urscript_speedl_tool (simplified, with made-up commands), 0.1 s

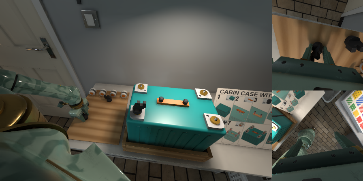R 515 124 -56, 0 100 0, 79 0 -62, 110. L -319 601 367, 0 100 0, 16 0 99, 34. Base. Head 38 45. Camera 624, 0 71 71, 100 0 0

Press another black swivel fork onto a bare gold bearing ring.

right: speedl(in_tool([0.000, 0.000, 0.000, 0.00, 0.00, 0.00]), a=5)
right: rq_move(0)
left: speedl(in_tool([0.000, 0.000, 0.000, 0.00, 0.00, 0.00]), a=5)
left: rq_move(254)
set_base([0.000, 0.000, 0.00])
set_head([0.00, 0.00])
